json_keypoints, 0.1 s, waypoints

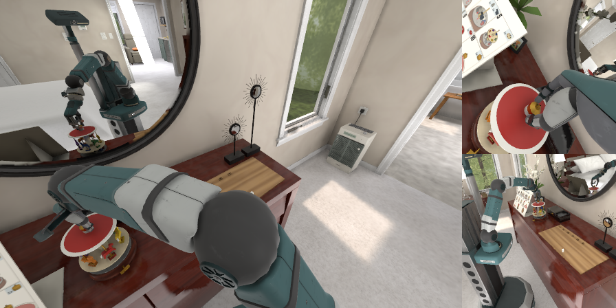R 295 603 211, 0 0 -100, 39 92 0, 17, tips 15 25 125, 16 69 126, 6 45 69. Base. Camera 27 174 675, 80 0 -60, 0 -100 0
{"arm": {"points": [295.1, 602.8, 331.0, 287.9, 586.3, 210.9, 302.0, 619.9, 211.0], "thumb": [14.6, 25.1, 124.5], "index": [15.8, 68.6, 125.5], "middle": [6.3, 44.5, 69.3]}, "base": [0.0, 0.0, 0.000]}

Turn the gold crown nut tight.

{"arm": {"points": [294.8, 603.6, 331.8, 289.0, 589.7, 211.8, 301.0, 617.3, 211.8], "thumb": [-1.4, 31.1, 124.5], "index": [30.8, 62.6, 125.5], "middle": [6.3, 44.5, 68.5]}, "base": [0.3, 0.1, 0.001]}
